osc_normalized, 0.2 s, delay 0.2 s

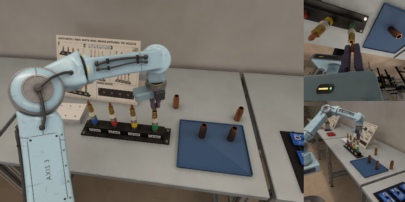R 572 -145 185, 0 0 -100, 37 -93 0, 9. Base. Camera 48 -173 717, 71 6 -70, 6 -100 -3

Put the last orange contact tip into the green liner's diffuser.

[-0.002, 0.016, -0.025, 0.000, 0.000, 0.000, 1.00, 0.000, 0.000, 0.000]
